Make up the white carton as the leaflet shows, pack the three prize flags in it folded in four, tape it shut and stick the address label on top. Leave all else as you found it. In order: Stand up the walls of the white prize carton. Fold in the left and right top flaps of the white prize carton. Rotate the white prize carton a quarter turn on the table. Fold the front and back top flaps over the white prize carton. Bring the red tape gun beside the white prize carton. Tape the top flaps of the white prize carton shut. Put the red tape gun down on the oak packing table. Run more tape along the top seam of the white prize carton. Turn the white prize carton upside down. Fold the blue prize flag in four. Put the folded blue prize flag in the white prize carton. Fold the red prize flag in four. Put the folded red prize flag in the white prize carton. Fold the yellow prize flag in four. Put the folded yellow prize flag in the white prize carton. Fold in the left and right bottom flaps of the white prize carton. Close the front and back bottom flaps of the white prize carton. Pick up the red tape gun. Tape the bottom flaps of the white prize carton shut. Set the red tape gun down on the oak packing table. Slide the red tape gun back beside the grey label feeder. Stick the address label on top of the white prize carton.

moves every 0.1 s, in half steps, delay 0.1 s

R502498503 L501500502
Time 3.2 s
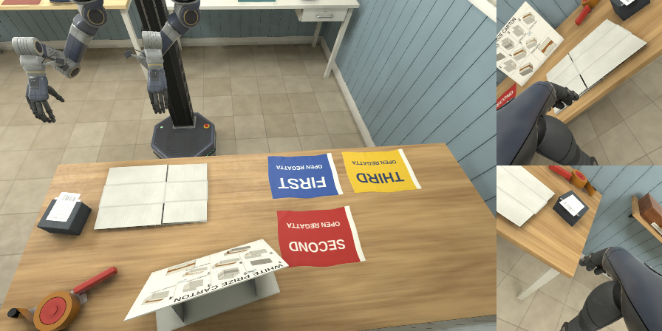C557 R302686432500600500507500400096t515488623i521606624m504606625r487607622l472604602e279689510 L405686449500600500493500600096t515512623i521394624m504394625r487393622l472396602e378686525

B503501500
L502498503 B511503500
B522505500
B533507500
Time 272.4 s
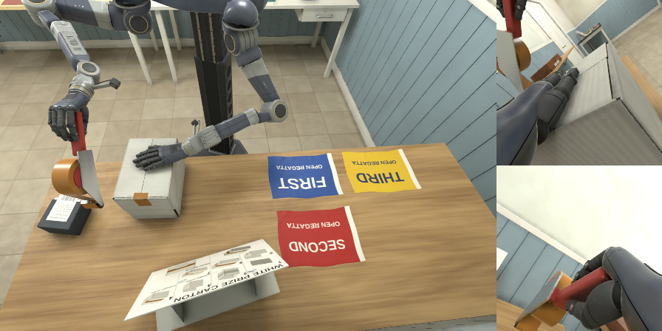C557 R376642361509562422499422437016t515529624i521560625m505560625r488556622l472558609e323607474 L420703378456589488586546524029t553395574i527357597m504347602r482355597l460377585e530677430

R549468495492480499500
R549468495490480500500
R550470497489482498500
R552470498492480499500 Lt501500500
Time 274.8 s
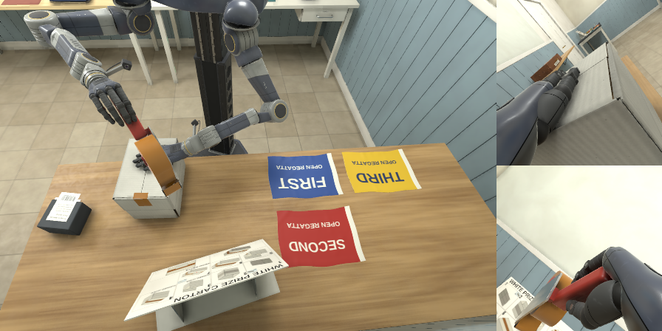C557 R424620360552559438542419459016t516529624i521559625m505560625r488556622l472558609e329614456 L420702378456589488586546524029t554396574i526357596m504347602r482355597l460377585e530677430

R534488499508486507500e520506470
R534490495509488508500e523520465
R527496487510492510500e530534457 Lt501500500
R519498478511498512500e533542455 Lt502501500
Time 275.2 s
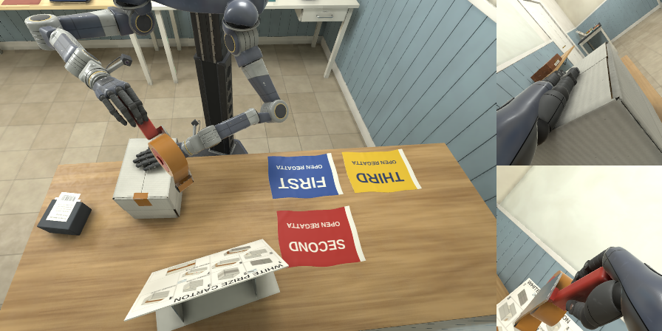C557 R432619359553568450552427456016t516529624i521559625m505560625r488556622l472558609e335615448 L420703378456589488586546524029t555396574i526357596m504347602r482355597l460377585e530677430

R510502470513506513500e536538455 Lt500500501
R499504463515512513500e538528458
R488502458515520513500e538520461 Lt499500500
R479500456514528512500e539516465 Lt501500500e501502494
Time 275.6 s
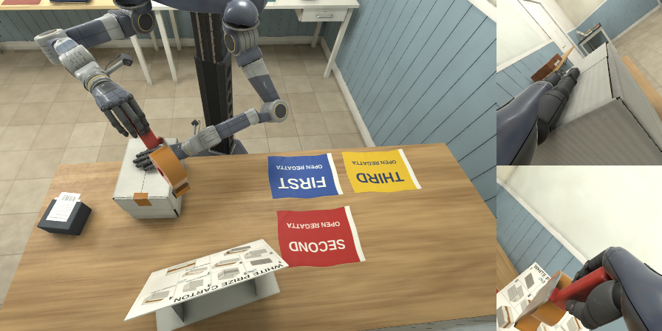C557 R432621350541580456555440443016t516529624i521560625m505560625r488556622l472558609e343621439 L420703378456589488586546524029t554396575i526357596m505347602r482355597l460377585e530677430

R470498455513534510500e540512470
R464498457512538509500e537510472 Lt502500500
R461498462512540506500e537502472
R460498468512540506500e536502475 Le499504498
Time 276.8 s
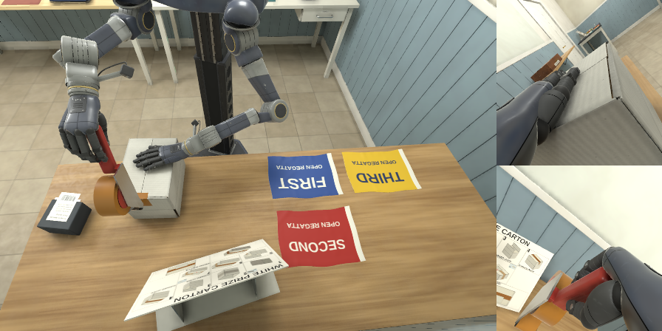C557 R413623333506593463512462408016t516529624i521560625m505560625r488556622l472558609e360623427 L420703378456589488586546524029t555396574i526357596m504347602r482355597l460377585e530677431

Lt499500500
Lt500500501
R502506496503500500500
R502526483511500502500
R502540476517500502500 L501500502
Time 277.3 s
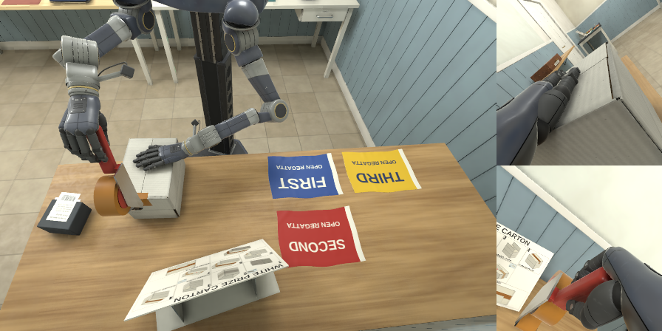C557 R413624332506594466512465407016t516529624i521560625m505560625r488556622l472558609e362622426 L420702378456589488586546524030t556396575i526357596m504347602r482355597l460377585e530677431

R502542473518500501500 L501502502500500497500t501500499
R502538473516500501500
R502538473516500501500
R499538473517500502500 L501502504i501500501
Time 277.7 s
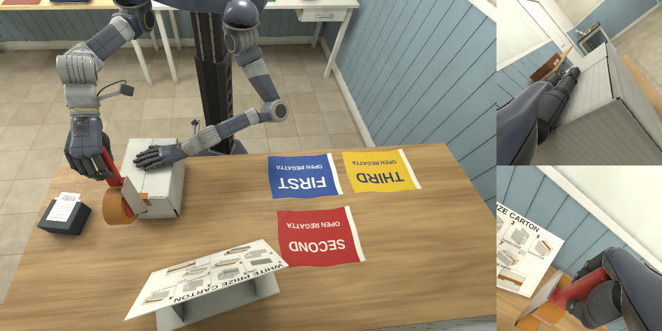C557 R414634327505597478513478403016t516529624i521560625m505560625r488556622l472558609e369622423 L420703378457589488586545524030t556396574i526356596m505346601r482355597l460377585e530676430

R501538474517500502500 L501504504500500497500
R502532486513500500500
R501520504 L500504503500500497500t500500501
R498510517500500500500 Li500502502m499501502
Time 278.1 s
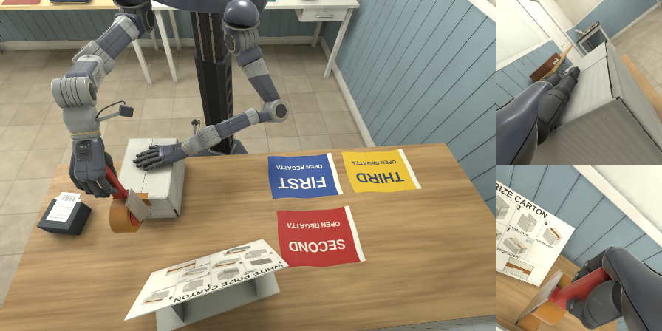C557 R414643321504600492513491401016t516529624i521560626m505560625r488556622l472558609e380619420 L421703378457590488586545524030t556396574i527355596m505346601r482355597l460377585e530676430

R495508519 L500506503500500497500m499502502
R495506514500500500500 Lm499502503r500501502
Lm500501502
R501496504500500500500 Li500502502m500502502
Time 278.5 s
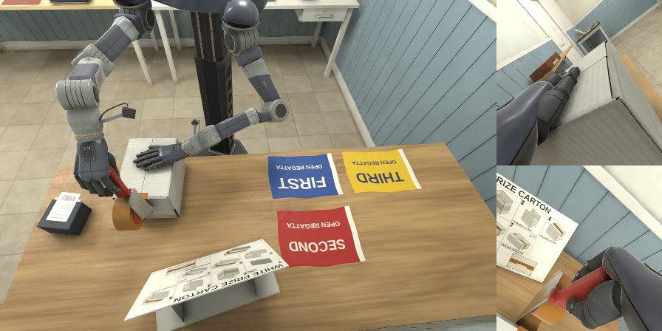C557 R414646324504600493513492401016t516529624i521560626m505560625r488556622l472558609e377622421 L421703378457590488586544524030t556396574i527356596m504345601r482354596l460377585e530676430

Lr500500501
R500494503500500500500 Lt500501501r500501501
Li500502502m500503503
Lm500501501r500502502
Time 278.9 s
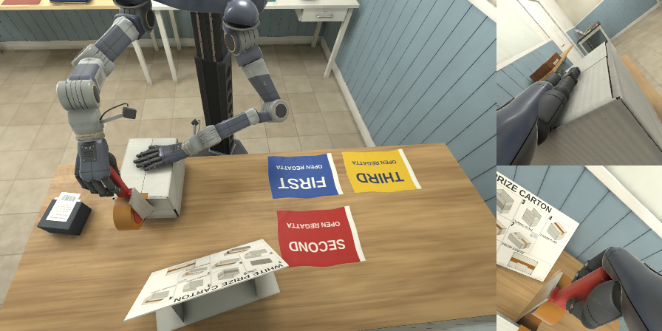C557 R414646324503600493513493401016t516529624i521560626m505560625r488556622l472558609e377622421 L421703378457589488586545524030t556396574i527356596m504346602r483355598l460377585e530676430

Lt499500501i500502502m500502502r499500500
R498496504502500499500 Li499502503m500501500
R498496504504500499500 L501510504m500501499
R500496503506500501500 Li500501502m500501499r500500499
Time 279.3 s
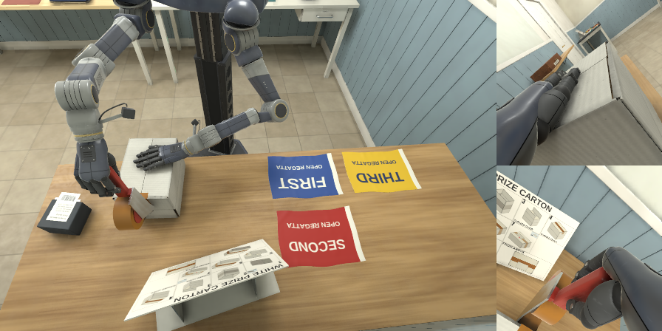C557 R414646324504600495513494401016t516529624i521560626m505560625r488556622l472558609e378621421 L420702378457589487586545524029t555396575i527357597m504347603r482355598l460377585e530676430

R500496503507500502500 L500512503t500500499m500501499r500500499
R500496503508500501500 L500512503502500493500i500501501m500500498r500500499
R501496504508500501500t505536482m500494497 L501514504m500499497r500500498
R498498504508500501500 Lt499500500i500501501m500500497r500500498
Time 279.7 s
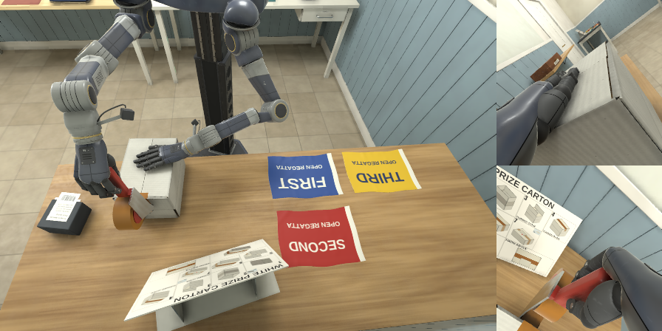C557 R414646324503600500513500401016t516530624i521561626m505561625r488556622l472558609e382618420 L421703378457589488586545524029t554396574i527356597m504346602r482355598l460377585e530677430

R496496505508500501500 L500514503t500500501m500499497r499499497
R498496507507500500500 L500514503m500498495r499499497
Lm500499496r500501498
Lt502501501i500503503m500502502r500501501
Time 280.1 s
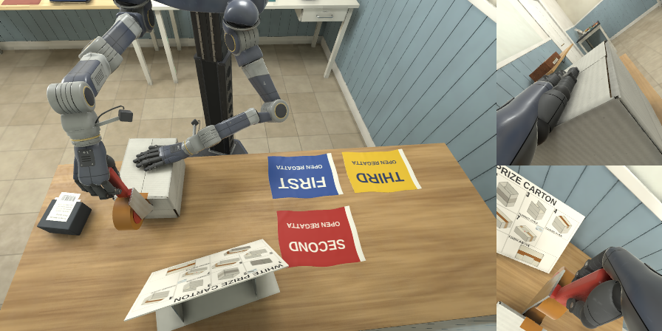C557 R414646324503600504513504401016t516531623i521562626m505562625r488556622l472558609e387615420 L421703378457590488586544524031t554395574i527355595m504344597r482354594l460377584e530676430

Rt504535484i499476490m500492498 Li500504504m500502504r501502504
Lm500502505l501501501
Lt502502502m500503505r500501503
Ll501501501
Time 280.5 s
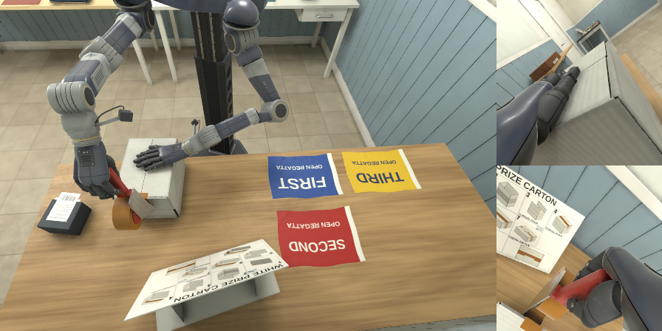C557 R414646324503600504513504401016t515531624i519562626m505562625r488556622l472558609e387615420 L421703378457590488586544524030t556396574i527356595m504345600r482354596l460377585e530676430

Li500504505m500502503r500502502l501501502
Lt500501502r500502502
R497496510 Li500504505m500502503r500502502l500501501
R497496515500500500500
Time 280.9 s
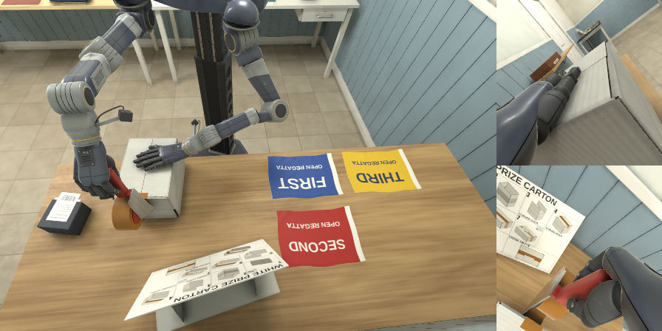C557 R414646324503600504513504401016t515531624i518562626m505562625r488556622l472558609e387615420 L421703378457589488586545524031t557396574i527356596m505345601r482354596l461377586e530677430

R497496520497500500500 Lt501501501m500502502
R496496521499498498500 Lm500503503
R495494519 Lr500502503
R497494520500498500500 Lr500503503
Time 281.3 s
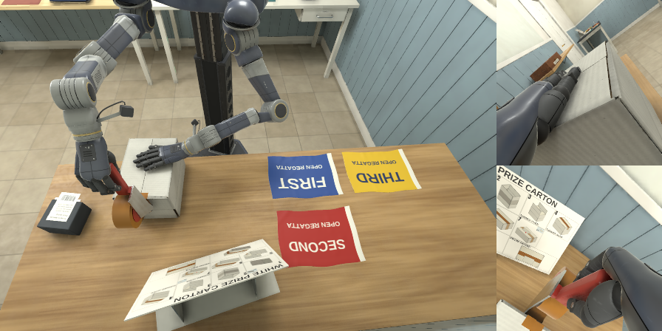C557 R414645327504600501514501401016t515532624i518563626m505562625r488556622l472558609e380619420 L420703378457589488586545524030t557396574i527356596m505346601r482354597l460378585e530677430

R499492518 Lr500502502
R498488514502500499500 Lr500501501
R498486511m500491496 Lt500501502i499504504r500503503
R497486510502500499500e500484500 Lm499503504r500503503e497500492
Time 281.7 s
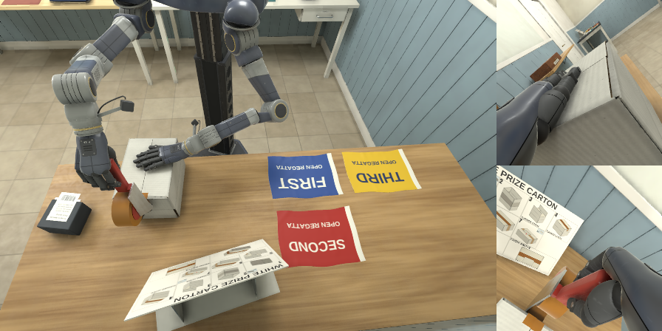C557 R414644329504600498515498401016t515532624i518563626m505563625r488556622l472558609e375621421 L420703378457589488586545524030t557397574i527356597m505346601r482355597l460378585e530677430

R500484510 Li499505504l500501501
R497482510503500500500 Lt501501501
R499482508503500500500t504533484 Li500505505m500502502
R497484510502500499500 Li500503504l500500501
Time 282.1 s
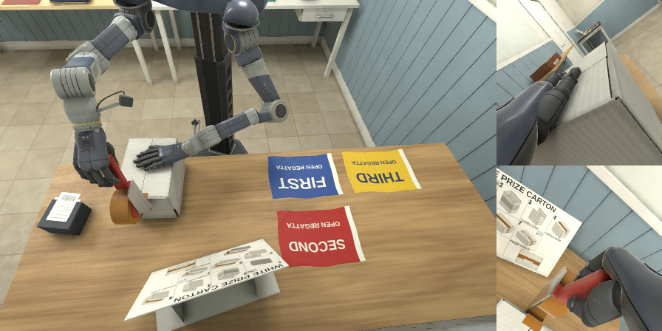C557 R414641330504600497515496401016t515532624i518563626m504563625r488556622l472558609e374620422 L420703378457589488586545524030t557397575i526357596m504346602r482355597l460378586e530677430

R499488508
R499492508 Li500504505m500503503
Lt500501501m500504504l500500499
Ll499500500
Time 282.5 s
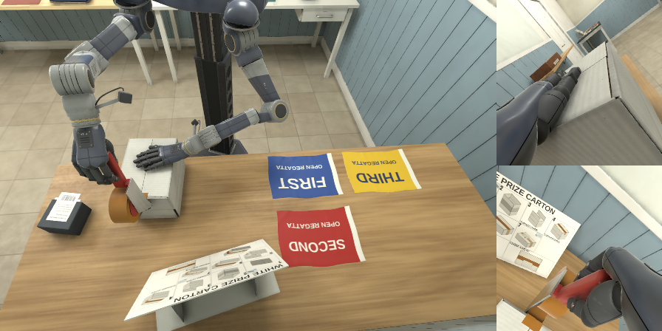C557 R414640330505600496515495401016t515532624i518563626m504563625r488556622l472558609e373620422 L420703378457589488586545524030t557397575i527356597m504346601r482355597l460377586e530677430

Lt499501501r500503503l499499498
Ll500501500
Lt499500501r500503504l500499499
R500504503 Lt501500500i499504505r500503504l500499499
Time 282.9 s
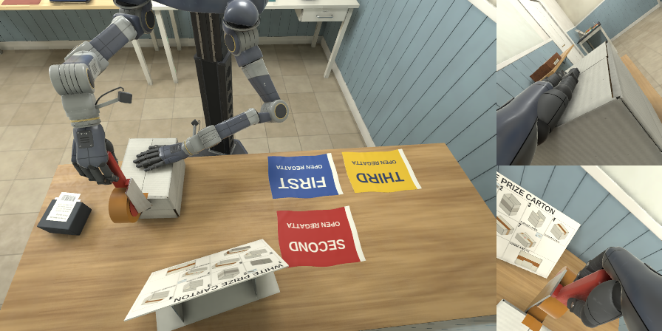C557 R414640330505600496515495401016t515532624i518563626m504563625r488556622l472558609e372620422 L420703378456589488586545524030t554396575i527357597m505347602r482355597l460378586e530677430

R498514501506500501500t503533484i502474489
R500520500 Lt500500501l500498498
R500522500507500500500 Li500503503
R500516500508500501500 Lt501501501m499504504
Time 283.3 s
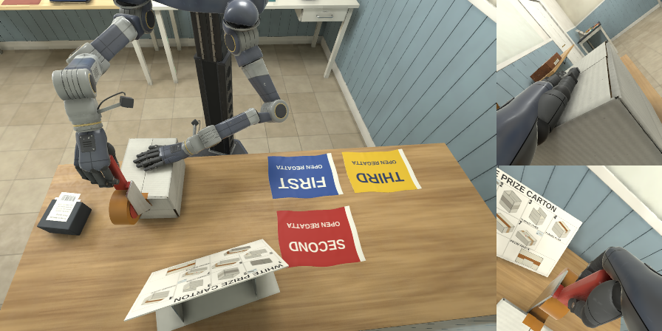C557 R414643330504600497515496401016t514532623i515563625m504563625r488556622l472558609e373622422 L420703378456589488586545524030t555396575i527356597m504346601r482355597l460376585e530677430

R498504501511500502500
R500498503513500500500 Li500505504m500504505
R499496506513502500500i504472488m500490496 Lm500505506
R499498508516500501500 Lm500504505
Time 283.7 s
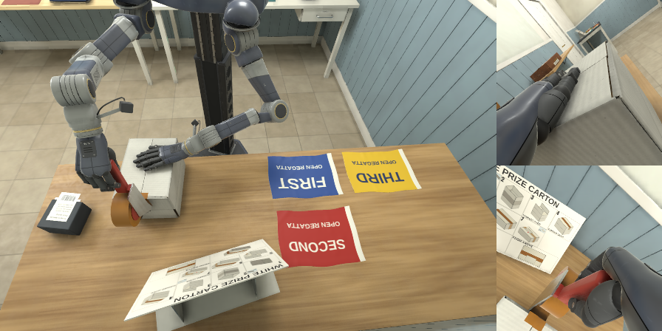C557 R414645329504600501515501401016t514533623i516564626m504564625r487556622l472558609e376621421 L420703378456589488586545524029t555396574i527357597m505346602r483355597l460376584e530677430

R499498508516500501500 Li499503504m499504505r500503503
R500498507514500502500t503530485i501472488m501487495
R499498508 Lm499504504
Rt503529487i502470488 Li499504505m499503503
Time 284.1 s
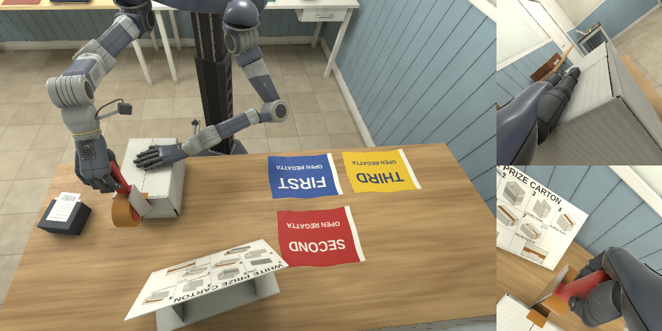C557 R414645328504600506515506401017t514534623i516566626m504566626r488556622l472558609e380618420 L421703378456589488586545524030t556396574i527357597m505346602r483355597l460376584e530677431

Rt504529486i504469487
Lm499504504
Rt503529487i500470488
Rt503528487i497472489m500483494 Li499504504
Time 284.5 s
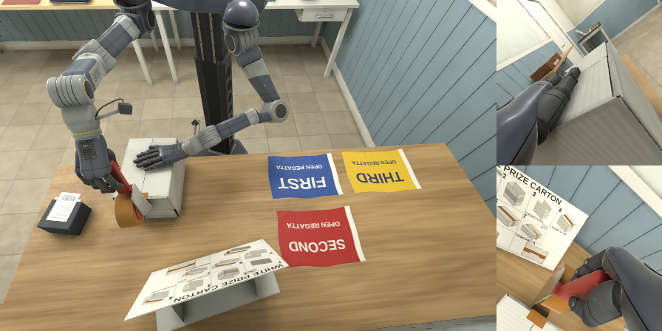C557 R414645328504600506515505401017t514535622i524566626m505567626r488556622l472558609e380618420 L420703378456589488586545524030t556396574i527357597m504347602r483355597l460376584e530677431

hold
Ri493474490 Lt499500500m499504505
R496498511508500501500
R497494512506500501500t506528488m500482493
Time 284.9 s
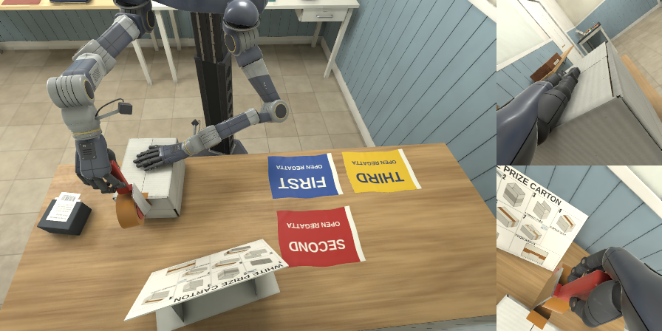C557 R414645328504600505515505401017t513535622i527565626m504567627r488556622l472558609e380618420 L420703378456589488586545524029t555396574i527357597m504346602r483355597l460376584e530677431

R498492511501500502500t507528487i494473489 Lt501500500
R498492511500500500500 Lm499504504
R498488511500500500500
R498484511 Lm500504504
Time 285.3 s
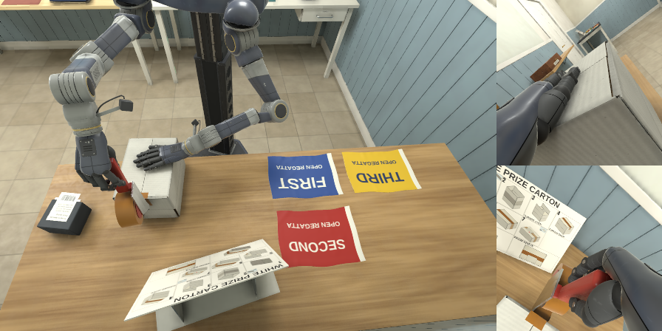C557 R414644329504600502515501401016t513534623i528564626m505567626r488556622l472558609e377619421 L420703378456589488586545524029t556396574i526357597m504346602r482355597l460376584e530677431

R498482511503500500500 Lt499500501
R498482511502502499500t508529487i491474489
R498482514502502499500
R498482514500500500500 Lt500501501
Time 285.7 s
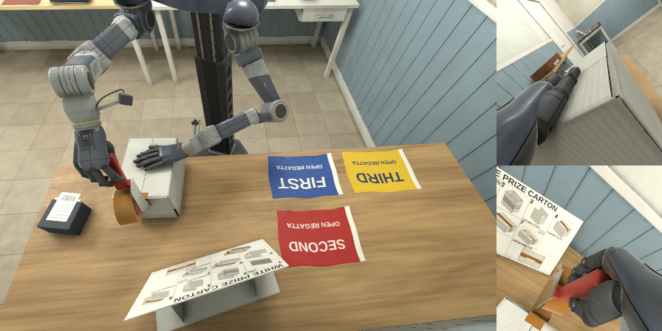C557 R414640330504600499515499401016t514534623i529564626m505567626r488556622l472558609e375619422 L420703378456589488586545524029t556396574i526357597m504346602r482355597l460376584e530677431

R497482512t509529486i491473488
R497482512503500500500 Lt499500501r500502503
R498484511 Lt500500501
hold
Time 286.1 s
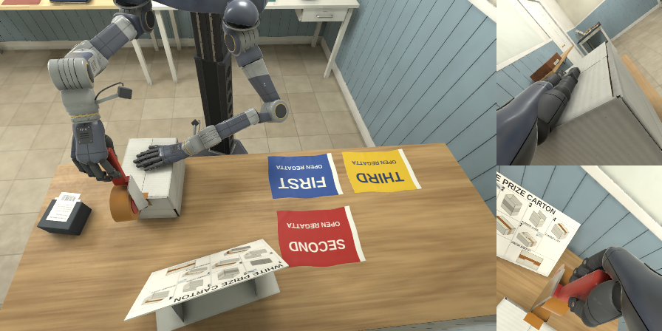C557 R414637332504600497515496401017t515534623i525565626m504566626r488556622l472558609e373619422 L420703378456589488586545524029t556396574i527357597m504347602r482355597l460376584e530677431

Rt509529486i495471487 Lm500504505r500501502
Li500504504r500502502
hold
R497490510503504498500 Lm500504504
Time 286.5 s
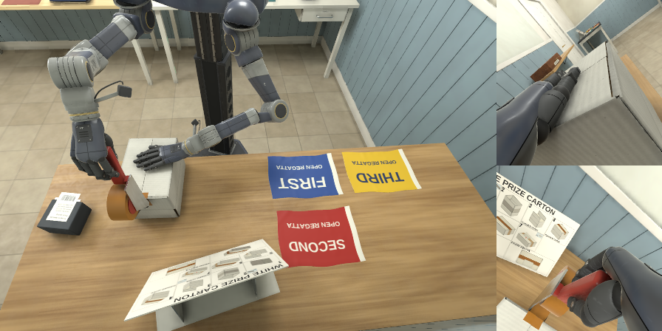C557 R414637332504600497515496401017t516533623i520565626m504564626r488556622l472558609e373619422 L420703378456589488586545524029t556396574i527357597m504346602r482355598l460376584e530677431

R495478516498512494500 Li500504504m500503503
R493474523495516494500e476494508 Lm500503503
R491476532494514495500 Li500504505m500504504r500501501
R495482539491508494500
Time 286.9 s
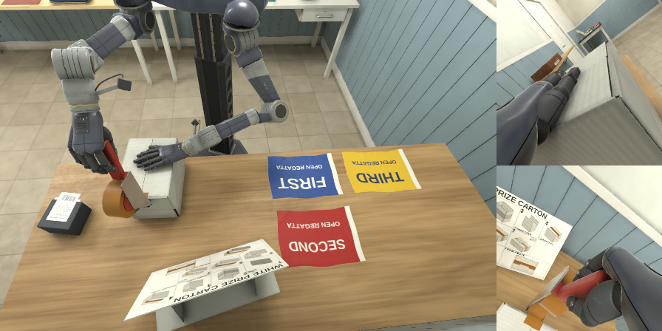C557 R413633335507599490506490401016t518533623i519565626m504563626r488556622l472558609e368620424 L420703378456589487586546524029t556396574i527357597m504347602r482356599l460376584e530678431

R497490545488502497500 Li500503504r500501500
R496496548484498499500 Lr500501500
R496500548484498499500t502530486i501471488m500490495 Lr500501499
R496502548483498498500 Li500502503m500503503r500500498
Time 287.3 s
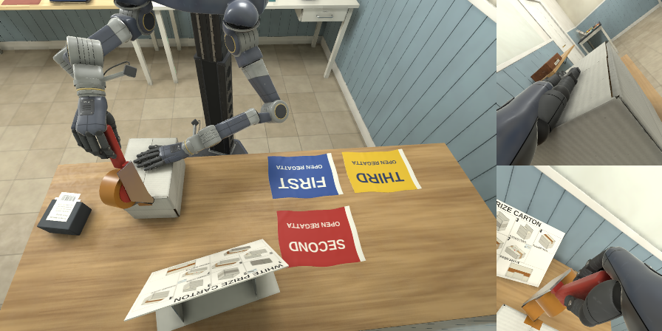C557 R413631344509597476505476403015t521533623i519565626m504561625r488556622l472558609e358625428 L420703378456589487586546524029t556396575i527357597m504347602r482356599l460376584e530678430

R496506548483498498500 Lr500500497
R496508548484498499500t500530486 Li499504504r500499496
R498510547484500499500e472532529 Li499506506r500498496
R498512544484500499500t498530486i504471488m501492496e473532531 Li500505505m500504505r500497495
